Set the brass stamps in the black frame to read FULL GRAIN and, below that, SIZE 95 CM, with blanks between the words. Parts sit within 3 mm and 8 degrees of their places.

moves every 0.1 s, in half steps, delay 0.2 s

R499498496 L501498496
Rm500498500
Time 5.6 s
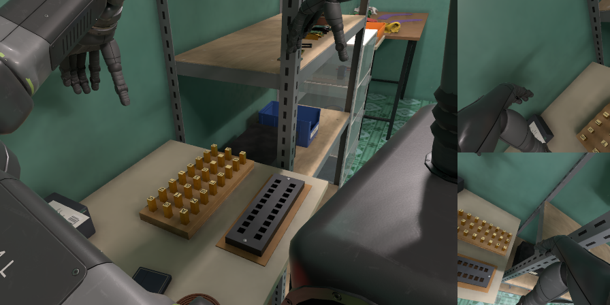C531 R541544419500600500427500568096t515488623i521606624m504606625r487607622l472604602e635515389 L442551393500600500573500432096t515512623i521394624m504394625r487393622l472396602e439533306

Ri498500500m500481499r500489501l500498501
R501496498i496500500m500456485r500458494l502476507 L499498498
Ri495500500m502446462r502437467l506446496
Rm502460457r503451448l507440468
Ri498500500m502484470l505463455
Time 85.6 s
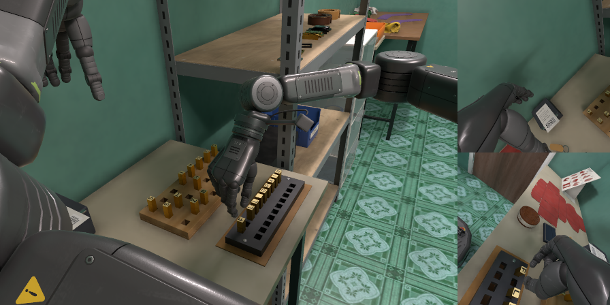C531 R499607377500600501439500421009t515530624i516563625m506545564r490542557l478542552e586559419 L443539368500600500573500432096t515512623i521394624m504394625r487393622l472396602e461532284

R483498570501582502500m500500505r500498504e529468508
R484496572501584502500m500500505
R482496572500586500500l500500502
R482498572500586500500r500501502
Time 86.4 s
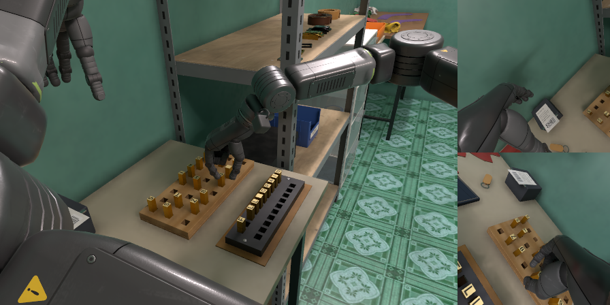C531 R492607406500600500402500520009t515530624i516564625m507544574r490540566l478539559e592550421 L443539368500600500573500432096t515512623i521394624m504394625r487393622l472396602e461532284

R493508527502534501500
R498508513502518499500
hold
R502498499500500500500
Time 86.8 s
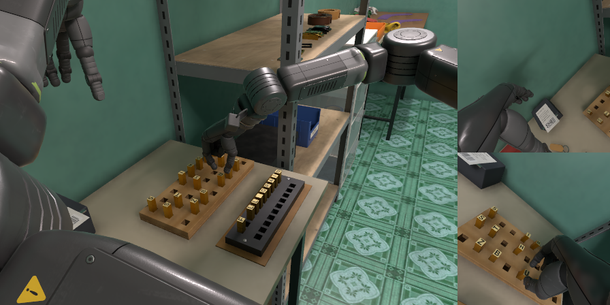C531 R490608414500600500413500550009t515530624i516564625m507544574r490540566l478539559e588549419 L443539368500600500573500432096t515512623i521394624m504394625r487393622l472396602e461532284

hold
hold
R501514498
R501528498t500502500i500497500
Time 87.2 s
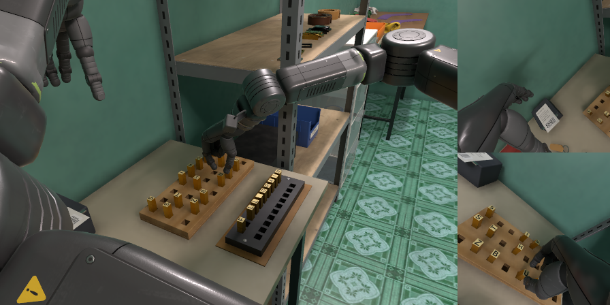C531 R490608414500600500414500550009t515530624i516564625m507544574r490540566l478539559e588549419 L443539368500600500573500432096t515512623i521394624m504394625r487393622l472396602e461532284

R503532497t500505500i500495500
R502520499i500495500
R502510499t500504500i501495500
R502504499t499500500i500499500
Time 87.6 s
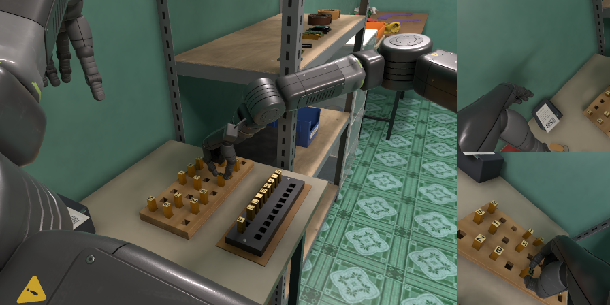C531 R490612414500600500414500550006t515532624i516561626m507544574r490540566l478539559e588552419 L442539368500600500573500432096t515512623i521394624m504394625r487393622l472396602e461532284

R501502498t500504498i501495498
R501500498t501509497i501491497m500500497r500500497l501500498
R501490498t501512496i501489496
R502476499t501511497m500500497r500500497l501500497
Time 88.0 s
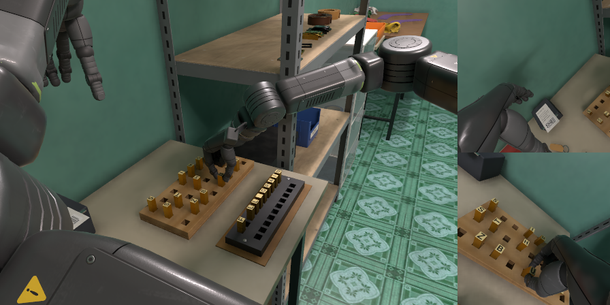C531 R490614414500600500414500550002t515534624i516558625m507544574r490540566l478539559e587553419 L443539368500600500573500432096t515512623i521394624m504394625r487393622l472396602e461532284

R502456499m500500497r500500497e502474499
R503442495i502490497m500500497l501500498
R508438483m500500497r500500497l500500498
R513446465
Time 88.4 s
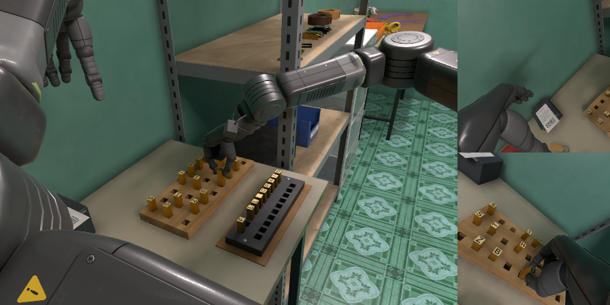C531 R490609414500600500414500550001t515535624i516558625m507544569r490540562l479539556e588551419 L443539368500600500573500432096t515512623i521394624m504394625r487393622l472396602e461532284

R522462441500502500500m500500497r500501497l500500498
R529476421
R537488406501502502500i501489496m500500497r500501498l500501498e497486497
R539494399e490486495
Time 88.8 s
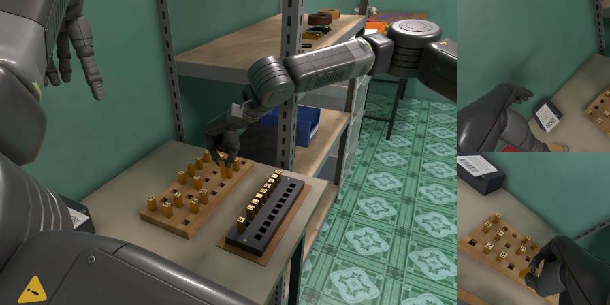C531 R493600406500600500414500551001t515535624i516558626m507544566r490540559l479539554e589545419 L443539368500600500573500432096t515512623i521394624m504394625r487393622l472396602e461532284

R538498403e483488492
R532500418502500499500t502510497m500501498r500501499l500501499e479490492
R524506439e479494492
R517516458
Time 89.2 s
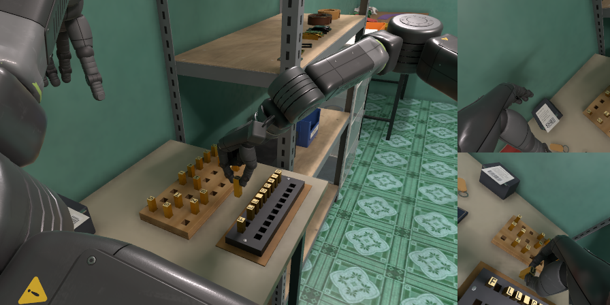C531 R500599386499600501414499552001t515535624i516558625m507544564r490541557l478540552e588542418 L443539368500600500573500432096t515512623i521394624m504394625r487393622l472396602e461532284

R510530478r499501499l500501499
R504536493
R502534499
R502526499
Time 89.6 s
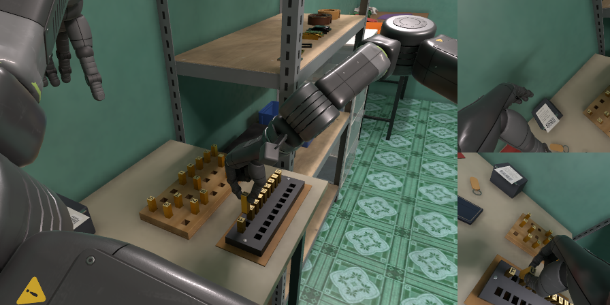C531 R503602379499600502414498552002t516535624i516558625m507545562r490542556l478542551e585543417 L443539368500600500573500432096t515512623i521394624m504394625r487393622l472396602e461532284

R502514499500502500500
hold
hold
hold
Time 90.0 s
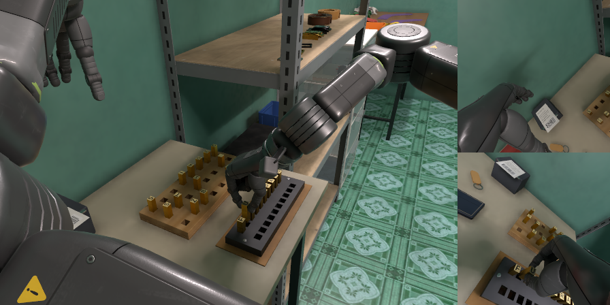C531 R503608379499600501415499552002t516535624i516558625m507545562r490542556l478542551e584546418 L443539368500600500573500432096t515512623i521394624m504394625r487393622l472396602e461532284

R502500499502498501500
R502504499502496501500
R502506499
R502506499
R502510499502500499500
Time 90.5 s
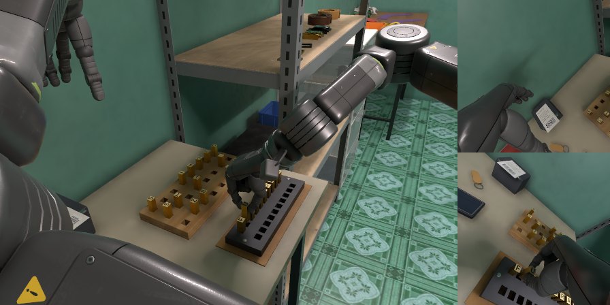C531 R503609379499600503414498551002t516535624i516558625m507545562r490542556l478542551e584547418 L442539368500600500573500432096t515512623i521394624m504394625r487393622l472396602e461532284

R501514498
R501510498
hold
hold
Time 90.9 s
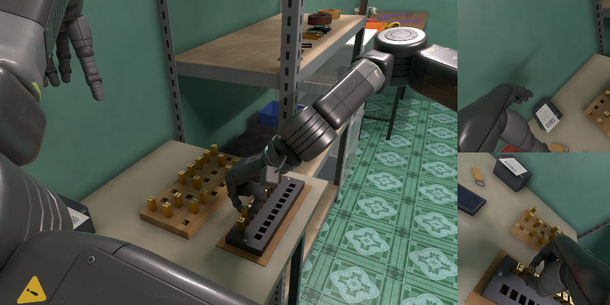C531 R503611379499600503414498551002t516535624i516558625m507545562r490542556l478542551e583548418 L443539368500600500573500432096t515512623i521394624m504394625r487393622l472396602e461532284

hold
R502506499
R502514499
R502514499
R500508500t500508498i501492498
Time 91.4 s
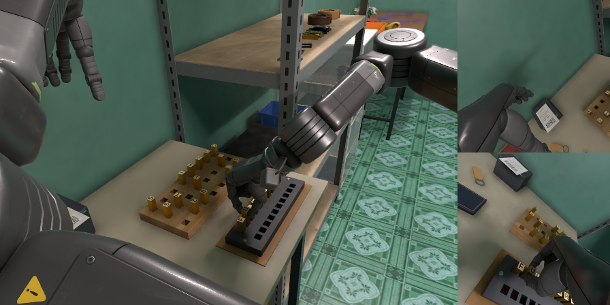C531 R503613379499600503414497551002t516535624i516558625m507545562r490542556l478542551e583549418 L443539368500600500573500432096t515512623i521394624m504394625r487393622l472396602e461532284

Rt500503499i500497499
R501496498t500499500i500501500
Rt500499500
R502492499t501498500i500502500
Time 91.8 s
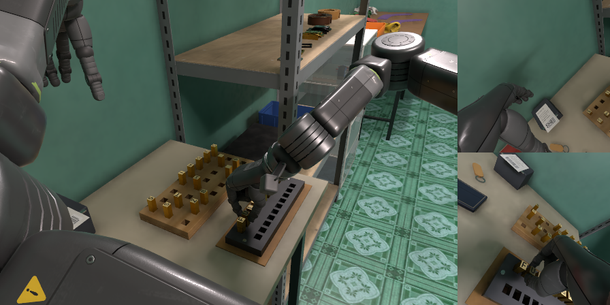C531 R503615380499600503414498551002t515534624i516558626m507545562r490542556l478542551e583551418 L443539368500600500573500432096t515512623i521394624m504394625r487393622l472396602e461532284

R502476499t501498500i500502500e502480499
R501458502t500497500i499503500
R493456511i499503500m500499503r500499502l501499502
R483468526m500499504r500499503l500499503
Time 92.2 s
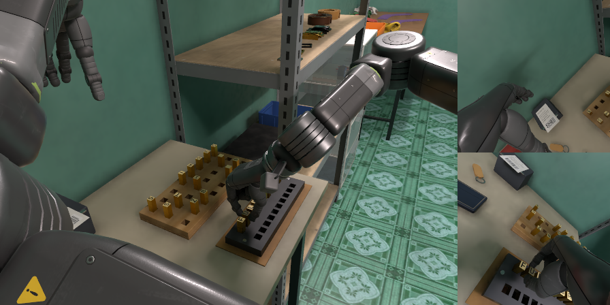C531 R503613379499600503414498551006t516532624i516560626m507545562r490542556l478542551e583549418 L442539368500600500573500432096t515512623i521394624m504394625r487393622l472396602e461532284

R468482547498500501500i500502500m500499508r500498507l500499503
R457490565m499500505l501498506
R447496576498500501500m499500503r500500504e498500499
R443498582498500499500m500500502r500501503l500500503
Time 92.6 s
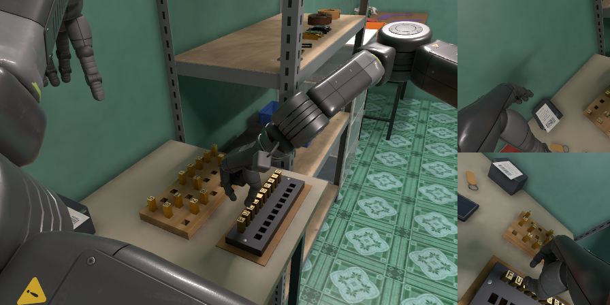C531 R499607384499600503414498551009t516530624i515564626m507544567r490541559l478541553e584546418 L443539368500600500573500432096t515512623i521394624m504394625r487393622l472396602e461532284

R440496585m500500502r500500502l500500502
R441498584m500500502r500500502
R441498584m500500502
R441498584500500500500m500500502r500500501e464514486
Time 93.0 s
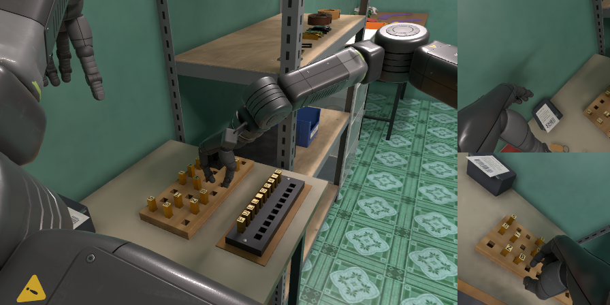C531 R488606401500600501414500551010t516530624i515565626m506544571r490541565l478540558e582546417 L443539368500600500573500432096t515512623i521394624m504394625r487393622l472396602e461532284

R446498579498500501500m500500502e459510483
R453498568
R467504550
R478508532
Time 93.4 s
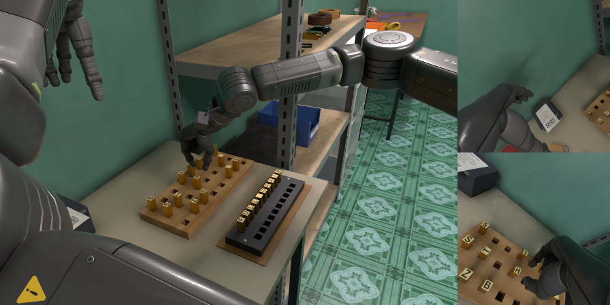C531 R476606417501600500414500551010t516530624i515565626m506544573r490541566l478539559e575549414 L442539368500600500573500432096t515512623i521394624m504394625r487393622l472396602e461532284

R491506513
hold
R502498499
hold
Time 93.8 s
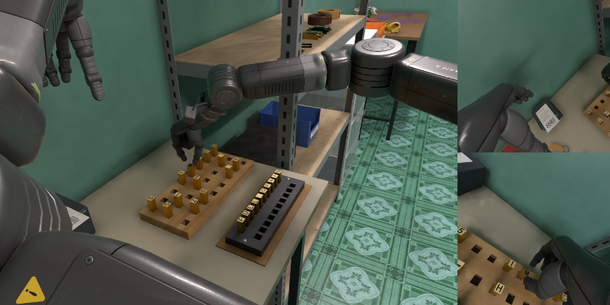C531 R470608425500600500414500551010t516530624i515565626m506543574r490541566l478539559e570552412 L442539368500600500573500432096t515512623i521394624m504394625r487393622l472396602e461532284

hold
hold
R502514499
R502528499t499502500i500496500
R502530499t499504500i500494500
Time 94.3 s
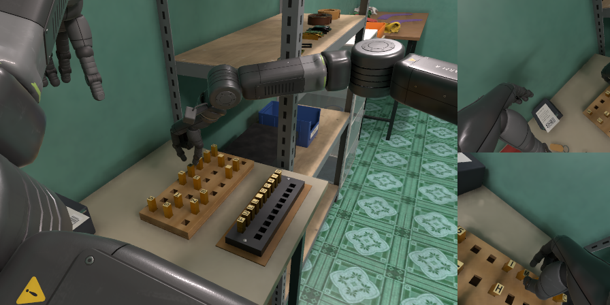C531 R470608425500600500414500551010t516530624i515565626m506543574r490541566l478539559e571552412 L442539368500600500573500432096t515512623i521394624m504394625r487393622l472396602e461532284

R501520498t500504500i501494500
R501510498t500504500i501494500
R501504498t500504500i501494500
Rt500503499i500495498
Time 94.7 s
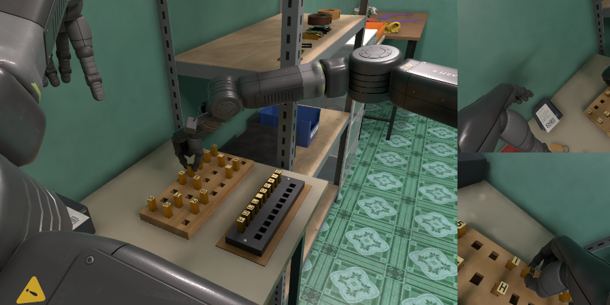C531 R470614425500600500414500551004t515533624i516559626m506544574r490541566l478539559e570555412 L442539368500600500573500432096t515512623i521394624m504394625r487393622l472396602e461532284

Rt501507498i501492497m500500498r500500498l501500498
R502492499t502512496i502489495m500500497r500500497
R502478499m500500497r500500497l501500497
R502456499t501512496i502488496m500500497r500500497
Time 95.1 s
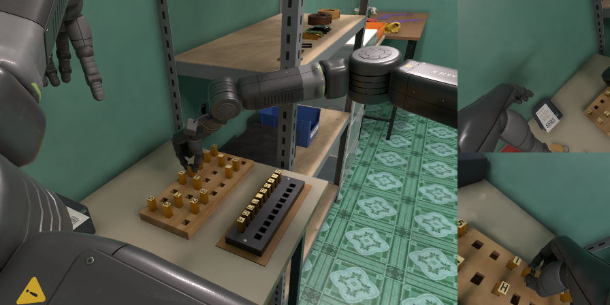C531 R470614425500600500414500551002t515533624i516557626m506544574r490541566l479539559e570555412 L443539368500600500573500432096t515512623i521394624m504394625r487393622l472396602e461532284

R506440498m500500497r500500497l501500498e502468499
R521438494m500500497r500500497l500500498
R538446489
R566464485m500500497r500501497l500500498
